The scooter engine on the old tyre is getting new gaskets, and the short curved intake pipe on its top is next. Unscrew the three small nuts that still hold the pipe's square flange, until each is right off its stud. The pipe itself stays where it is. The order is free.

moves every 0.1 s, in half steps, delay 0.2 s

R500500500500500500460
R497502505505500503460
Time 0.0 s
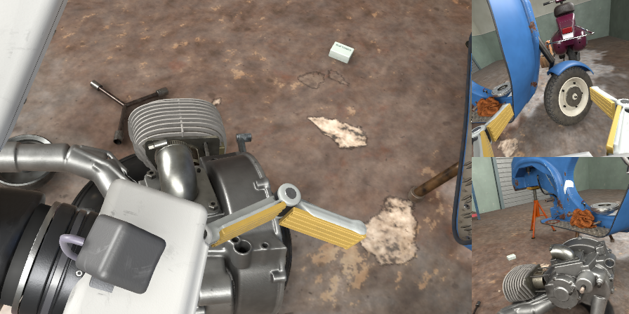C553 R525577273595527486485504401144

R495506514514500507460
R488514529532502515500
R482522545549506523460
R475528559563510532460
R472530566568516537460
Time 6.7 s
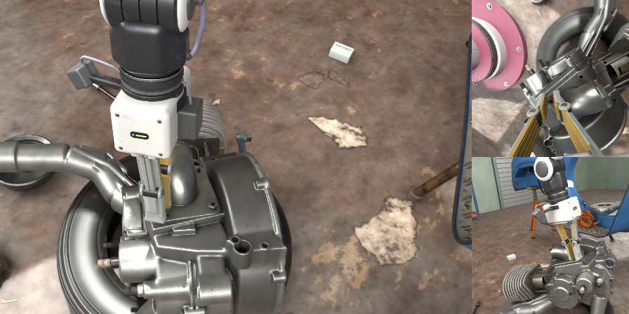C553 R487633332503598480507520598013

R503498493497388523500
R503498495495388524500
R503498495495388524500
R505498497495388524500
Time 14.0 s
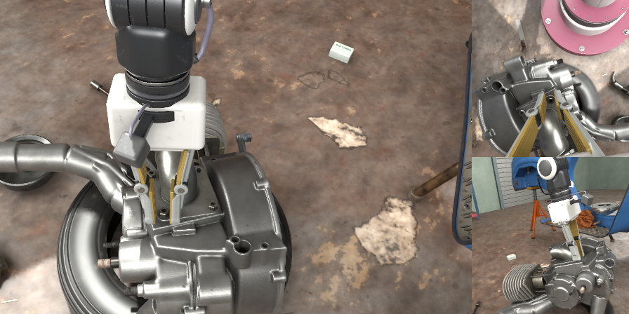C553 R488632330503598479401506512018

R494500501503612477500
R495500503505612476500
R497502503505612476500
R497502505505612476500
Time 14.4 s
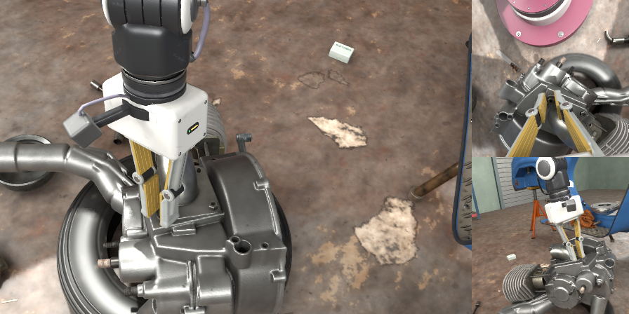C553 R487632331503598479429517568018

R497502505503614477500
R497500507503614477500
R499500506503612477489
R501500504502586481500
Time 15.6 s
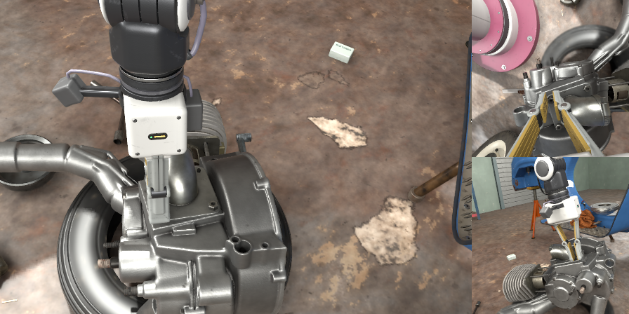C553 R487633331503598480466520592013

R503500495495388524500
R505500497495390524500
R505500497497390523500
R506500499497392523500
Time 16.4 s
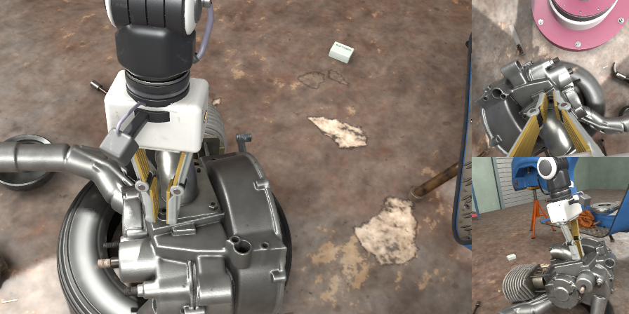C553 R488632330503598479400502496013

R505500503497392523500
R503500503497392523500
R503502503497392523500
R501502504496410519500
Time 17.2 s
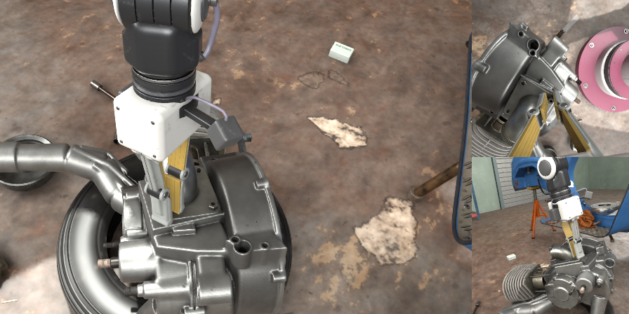C553 R490632331503598480452484414013

hold
R498500499500504500510
R498500499500512498505
R495500497500540492500
R495500495501572485500
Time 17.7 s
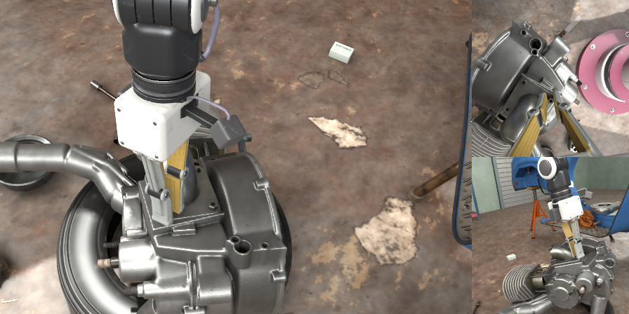C553 R490632331503598480453484413013

R495500495504596481500
R495500497503606479500
R496500499503608479500
R496500499503608479500
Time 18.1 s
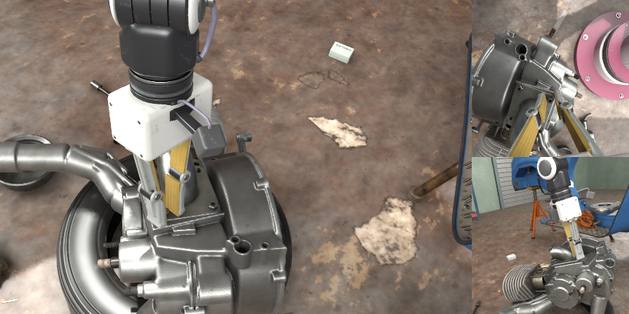C553 R489632331503598479423489437018

R496500499503608477500
R494500499503608477500
R494500501503610477500
R494500501503610477500
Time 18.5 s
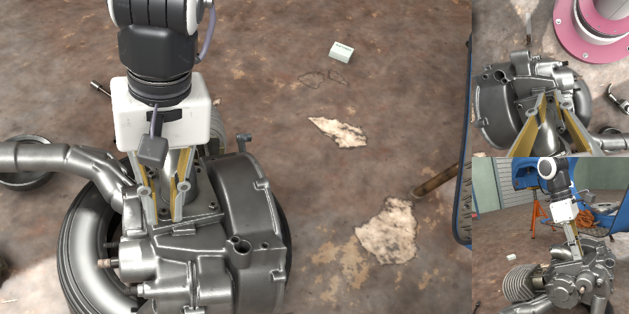C553 R488632330503598479400501493018

R494500501505612476500
R494500501505612476500
R495500503505612476500
R497500505503612477500
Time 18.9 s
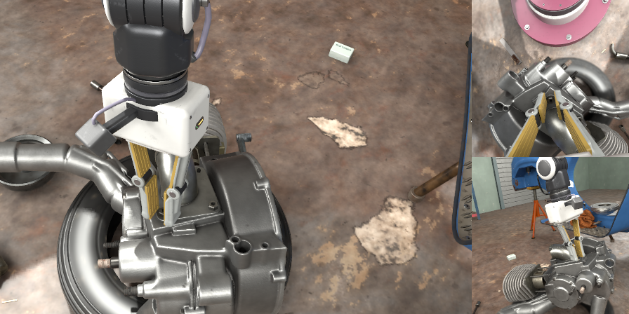C553 R487632331503598479416514552018

R497502507503612477500
R497502505503614477500
R497502505503614477500
R499500504503610477489
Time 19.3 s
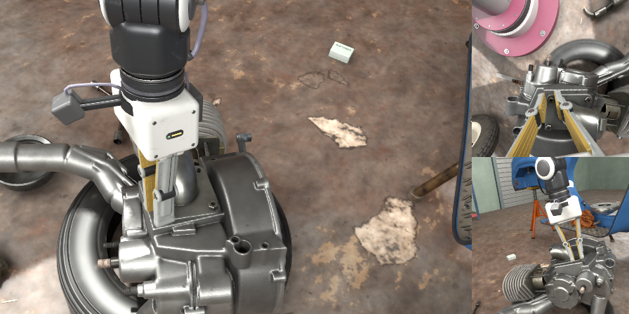C553 R487633331503598479464520591018

R501500504502578483500
R501500504502536491500
R500500498499480504500
R501500496499434515500
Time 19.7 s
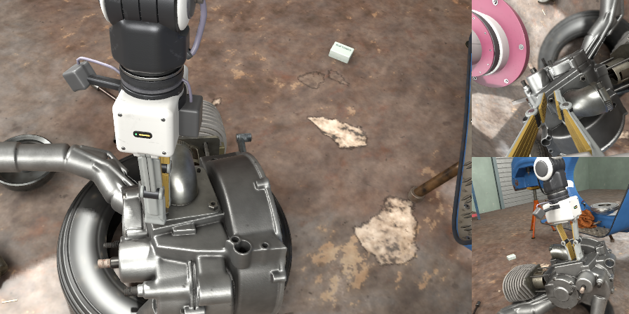C553 R487633332503598479520520596013

R501498494497404521500
R501498494497392523500
R503498493497388523500
R503498495497388523500
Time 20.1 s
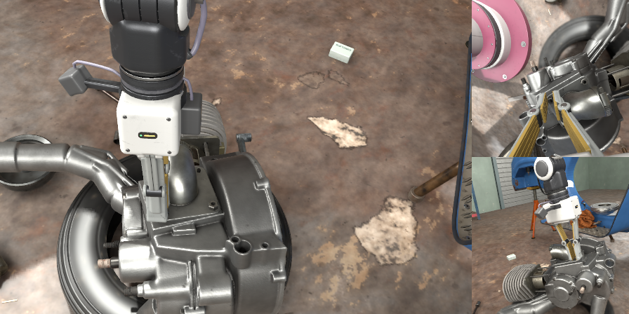C553 R487633332503598479486521597013

R503500495497388523500
R505500497497388523500
R505500497497390523500
R506500499497390523500
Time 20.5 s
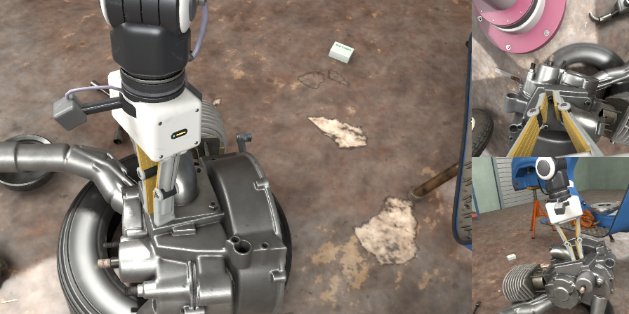C553 R487632331503598479430517569013

R506500499497392523500
R506500501497392523500
R504500501497392523500
R505500503497392523500
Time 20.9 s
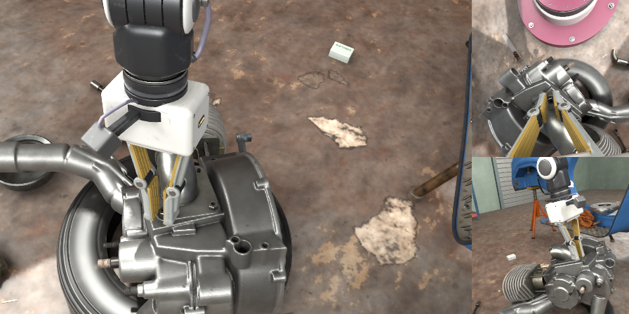C553 R488632330503598479401506515013

R505500503497390523500
R505500503497392523500
R503500503497392523500
R503502505497394523510
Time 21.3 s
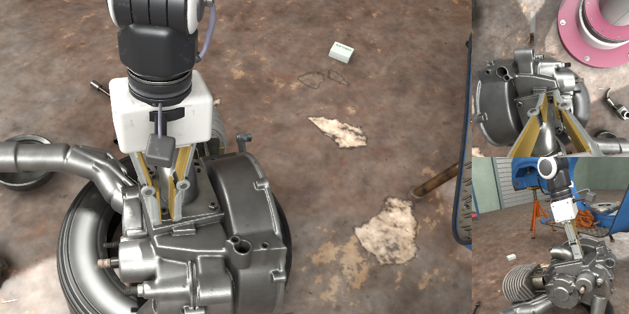C553 R489632330503598479410494456013

R501502504496418517505
R498502500498454511500
R498500499500508498500
R495500497502556489500
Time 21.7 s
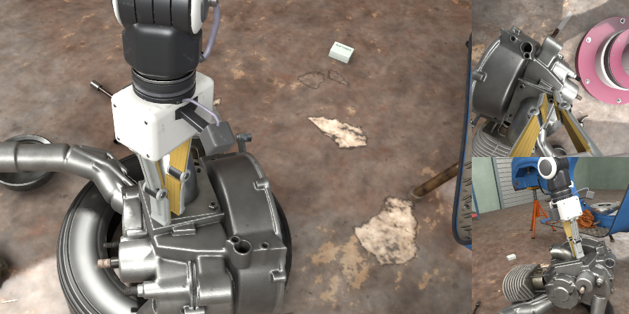C553 R490632331503598479447484417013

R497500497502588481500
R495500497503604479500
R495500497503608477500
R495500497503608479500
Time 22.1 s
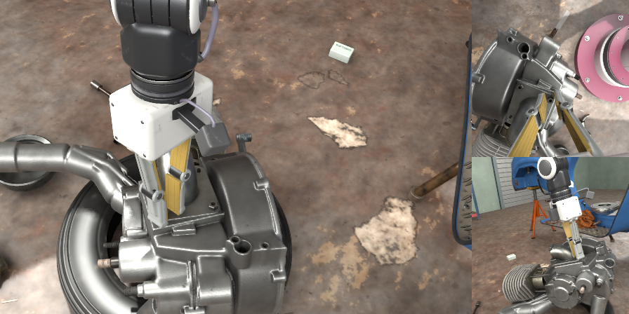C553 R489632331503598479426488434018

R494500499503608477500
R494500499503608479500
R494500499503608477500
R494500501503610477500
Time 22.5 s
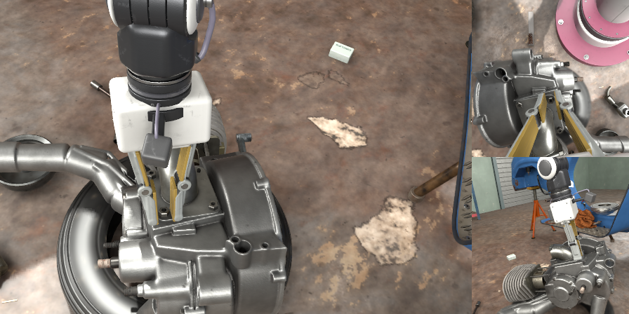C553 R488632330503598479402499481018

R494500501503612477500
R495500503505612476500
R497500503505612476500
R497500503505612476500
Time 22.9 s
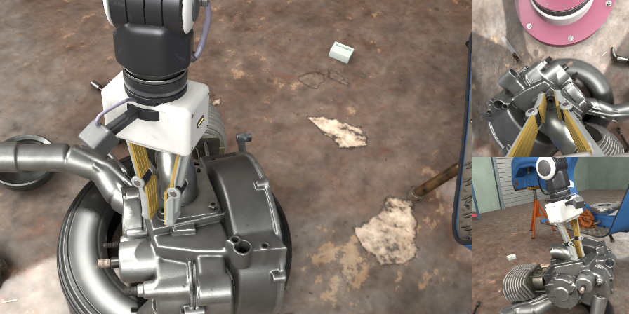C553 R487632331503598479413513548018

R497500505503612477500
R497502505503612477500
R497502507503612477500
R499502504503614477500
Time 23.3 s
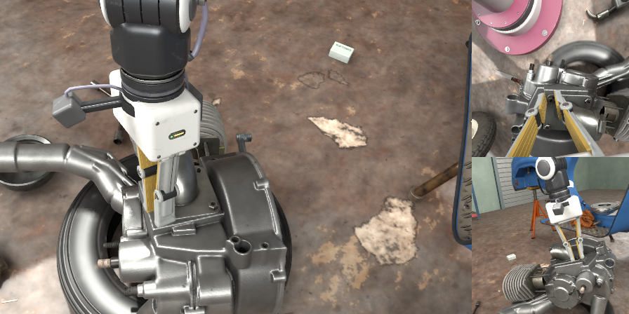C553 R487632331503598480460520589018

R499500504504592481500
R500500502501558487500
hold
hold
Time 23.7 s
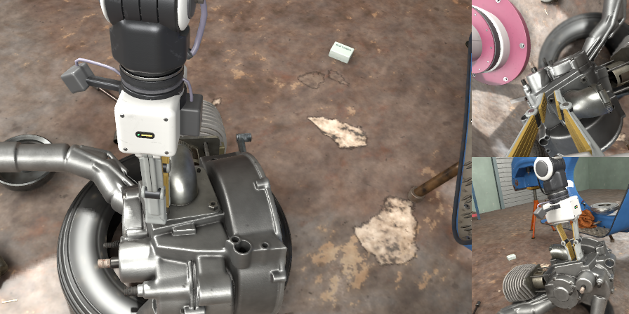C553 R487633332503598479519520596018

hold
R500500500502500500489
R500500500500496502500
R500500502500488502500
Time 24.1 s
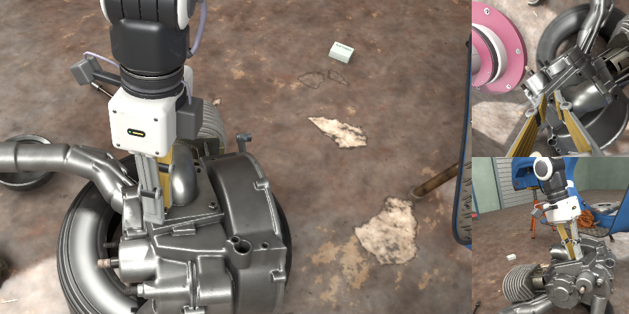C553 R487633332503598479525520595018

R500500500498458509500
R499500496497428515500
R501498494497402521500
R501498494497392523500
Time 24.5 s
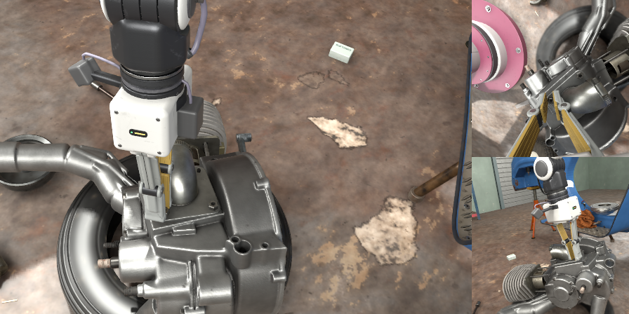C553 R487633332503598479514520597013

R503498493497388523500
R503498495497388523500
R503498495495388524500
R505498497495388524500
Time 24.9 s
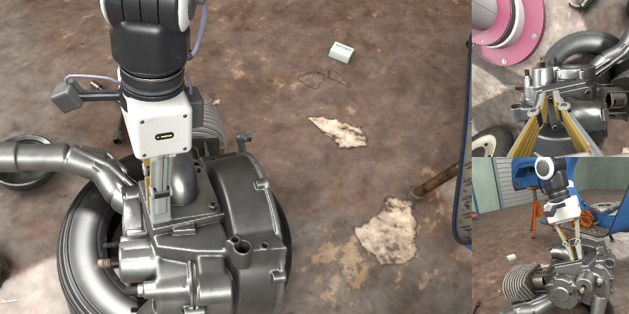C553 R487632331503598480454519587012

R505500497497388523500
R505500497497390523500
R506500499497392521500
R506500501497392521500
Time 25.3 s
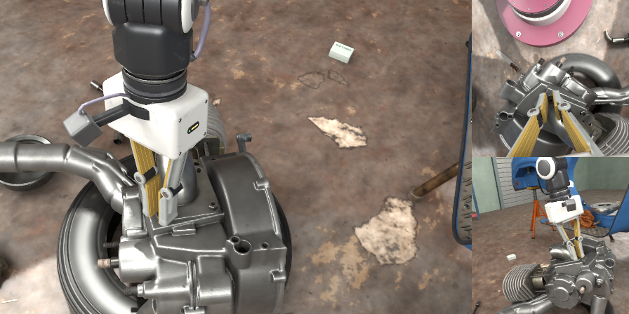C553 R488632331502598480410511543012

R504500501497392523500
R504500501497390523500
R505500503497392523500
R505500503497392523500
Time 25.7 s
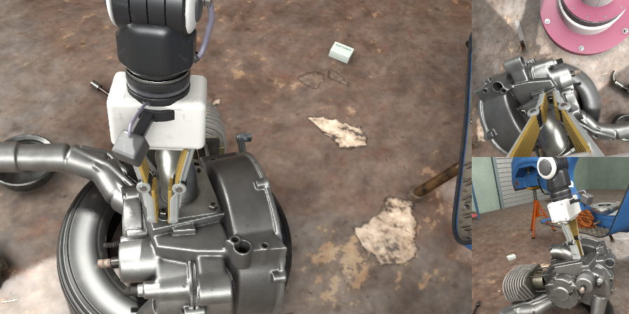C553 R489632330503598479401499484012

R503500503497392523500
R503500505497394523510
R501500504498420517506
R498500500500460508500
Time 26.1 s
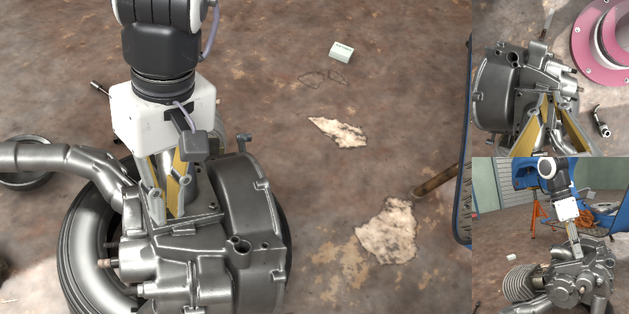C553 R490632331503598479429487431012

R498500499501514498500
R497500497503560487500
R497500497504590481500
R495500497503604479500
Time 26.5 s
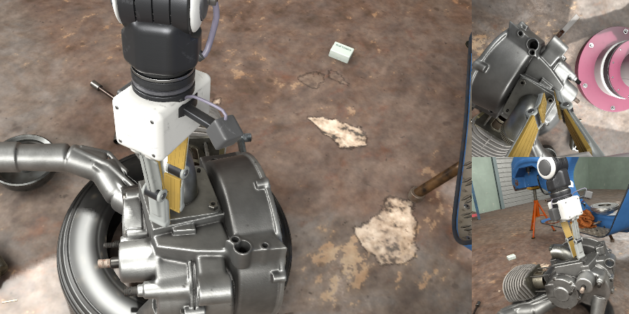C553 R489632331503598479445484418019

R495500497503608477500
R496500499503608479500
R496500499503608477500
R494500499503608479500
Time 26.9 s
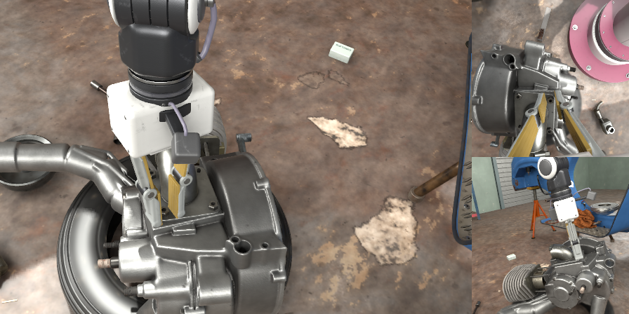C553 R489632331503598480408495461019

R494500499503610477500
R494500501503610477500
R494500501503612477500
R495500503503612477500
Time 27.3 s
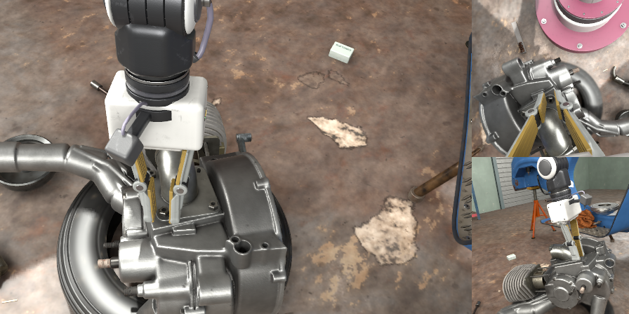C553 R488632330503598479402507520019

R495502503503612477500
R495502505503612477500
R497502505505612476500
R497500505505612476500
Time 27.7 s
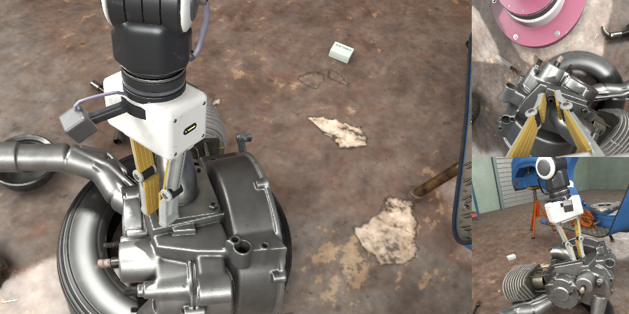C553 R487632331503598479434518573019

R499500504505612476500
R499500504503612477488
R501502504502586483500
R501502504502548489500
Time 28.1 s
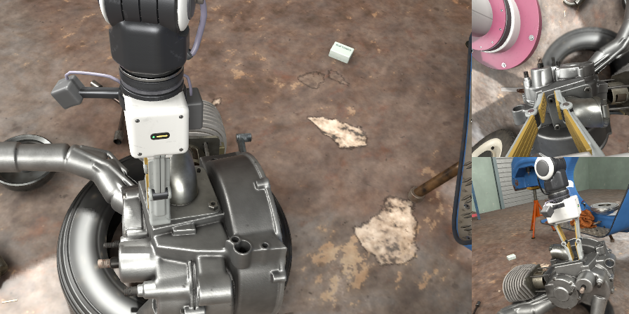C553 R487632332503598480493521598019

R500500500500492502500
R499500496498442511500
R501498494496408519500
R501498494497392521500
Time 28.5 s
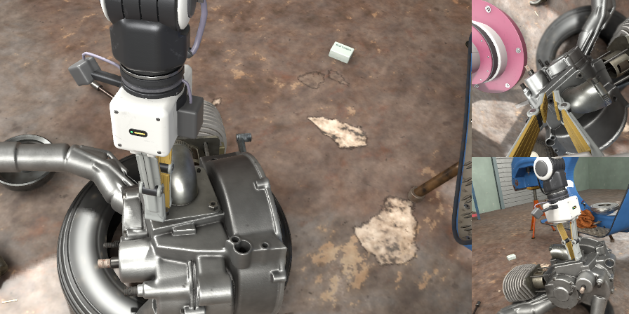C553 R487632332503598480521519596013

R503498493495390524500
R503498495497388523500
R503498495495388524500
R505498495497388523500
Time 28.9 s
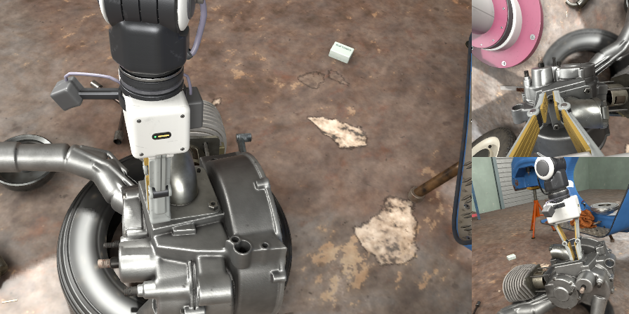C553 R487632331503598480459520589013

R505500497497388523500
R505500497497390523500
R506500499497390523500
R506500501497392521500
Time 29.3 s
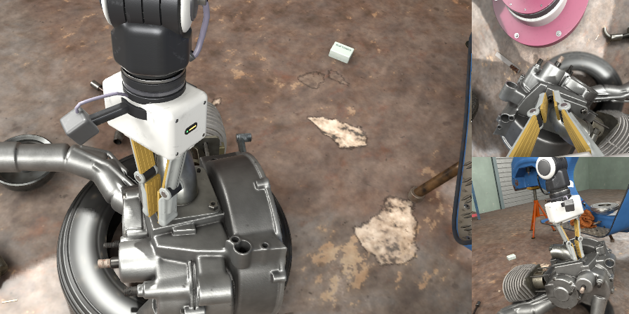C553 R487632331503598480413512547013

R506500501497392523500
R504500501497392521500
R505500503497392523500
R505500503497392523500
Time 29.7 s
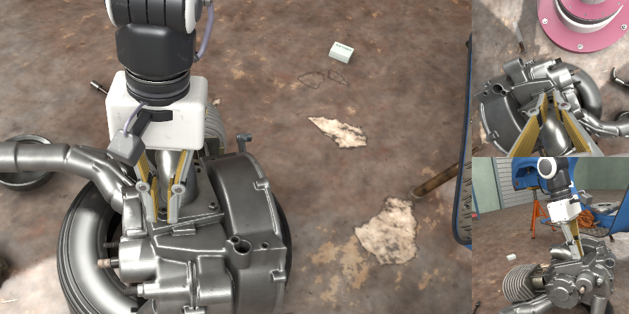C553 R488632330503598479401500488013

R503500503497392523500
R503500505497392523500
R501500504498410519500
R501500504499442513500
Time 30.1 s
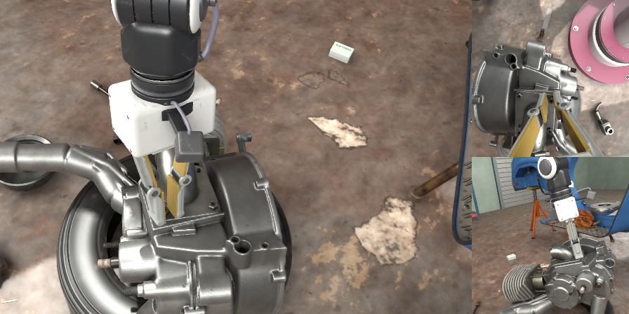C553 R489632331503598479426488434013

R499500502499472506500
R498500500
hold
hold
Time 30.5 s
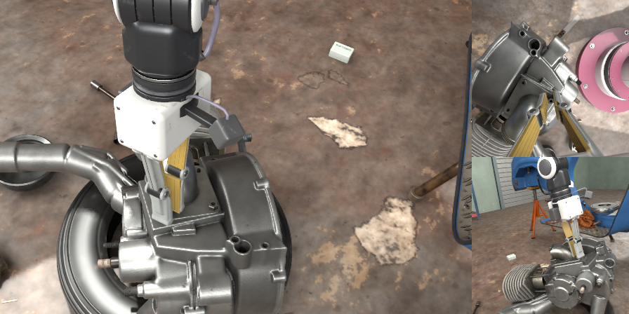C553 R490632331503598479452483414013

R498500499500506500510
R498500499501514498505
R495500497502542491500
R495500497503570485500
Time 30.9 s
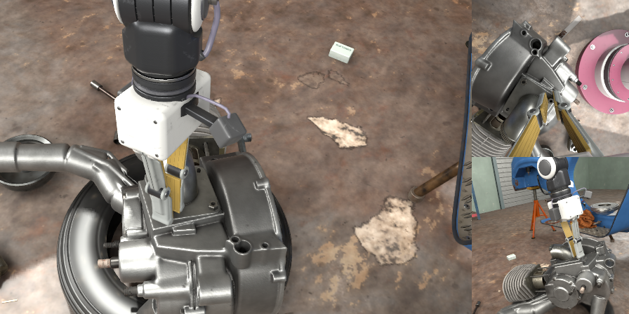C553 R490632331503598479451483414018

R495500497502594481500
R495500497503604479500
R495500497503608479500
R495500497503608477500
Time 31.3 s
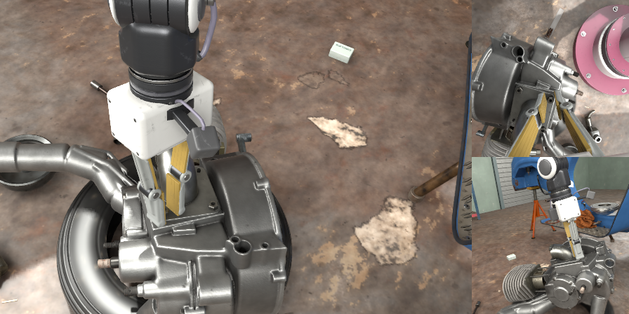C553 R489632331503598479418491443018

R496500499503608477500
R494500499503608477500
R494500499503610479500
R494500501503612479500
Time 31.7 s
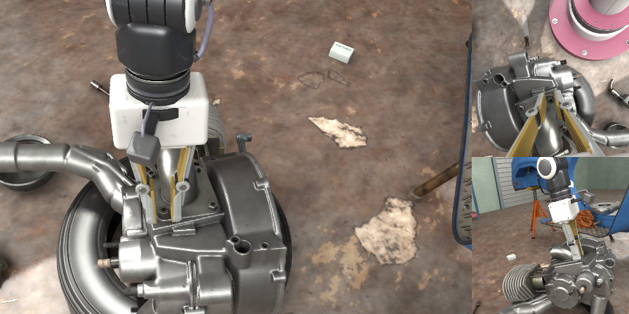C553 R488632331503598479400503500018

R495500503505612476500
R495500503503612477500
R495500503503612477500
R497500505503612477500
